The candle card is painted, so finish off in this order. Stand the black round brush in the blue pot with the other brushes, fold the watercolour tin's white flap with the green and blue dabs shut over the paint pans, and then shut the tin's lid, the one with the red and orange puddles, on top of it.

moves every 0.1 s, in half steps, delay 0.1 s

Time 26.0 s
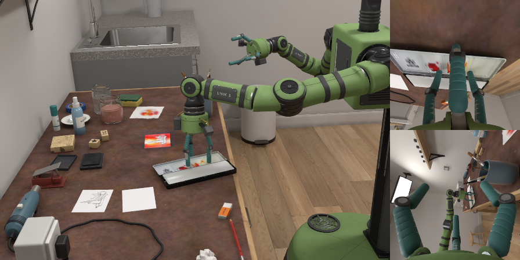C523 R537611692419499441463578551102e639648744 L495662574499599483561514578066e563611566

L500496494
L502492494
L502488494
L502486496
L500484496
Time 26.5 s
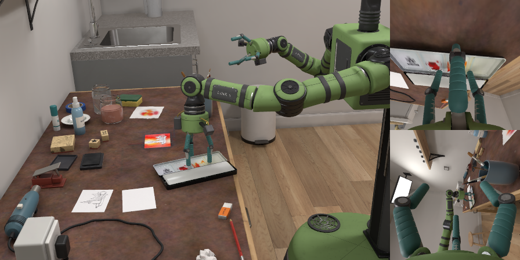C523 R537611692419499441463578551102e639648744 L496660573499599483561514578066e563611565

L502482494
L503480492
L505478490
L503476490
L503474490
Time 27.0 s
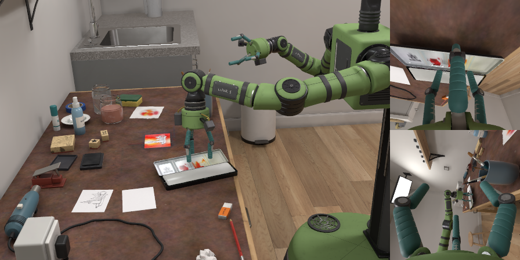C523 R537611692419499441463578551102e639648744 L496656572499599483561514578066e563609563

L505476490498500500500
L505480490
L505484490496498500500
L503484492494498498500
L505484492492500497500
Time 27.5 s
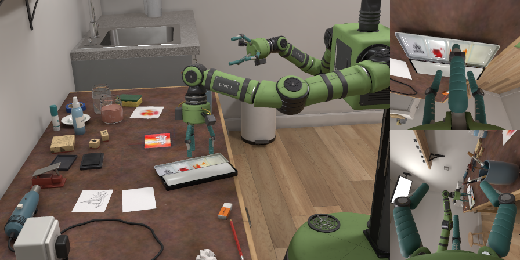C523 R537611692419499441463578551102e639648744 L497652569500598481561515578066e564608562

L505482490490500497500
L505480488490500499500
L505480486490498497500
L507480485488498497500
L507478483486498497500
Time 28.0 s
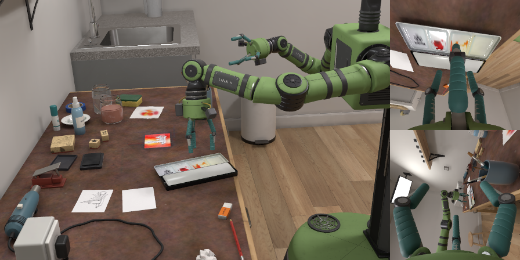C523 R536611692419499441463578551102e639648744 L498647567502596473560521577066e563605562

L510478481484500497500
L510478481484500497500
L510480479484498495500
L510482479484498497500
L510484479486498497500
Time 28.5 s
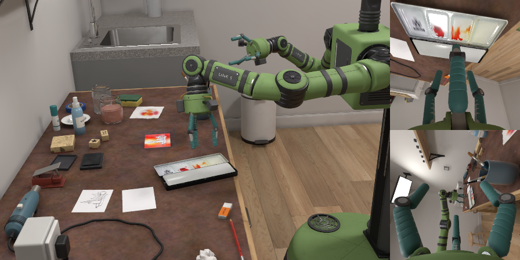C523 R537611692419499441463578551102e639648744 L500643563505593463560527575066e563603562

L510486479488498497500
L507492483490498497500e500492496
Le502494496
hold
hold
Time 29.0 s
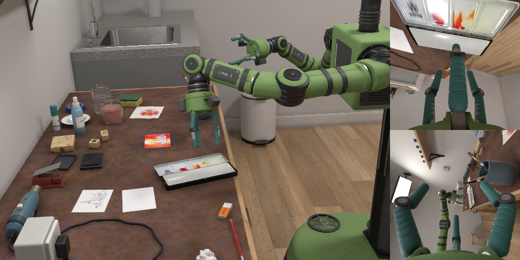C523 R536611692419499441463578551102e639649744 L502641560506590457560531574066e563602561

hold
R499504484502496500497e495490508 L500502504502502500500
R497510466506492498486e483486511 L497506510506502500500
R494520429512486497500 L496516520510502501500
R490528401516482495487 L494522526514502499500
R488534377521478494500 L493528534516504499500
